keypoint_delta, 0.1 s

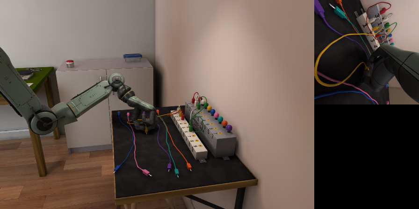R -47 521 960, 8 88 -47, 100 -4 9, 0, tips 22 43 128, 25 68 131, 8 52 79, -14 49 71. Base. Camera 529, 0 38 93, 100 0 0

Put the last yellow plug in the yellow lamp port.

R502476497496503506505502506t503519490i503480487m500501498r500501498 B500500500
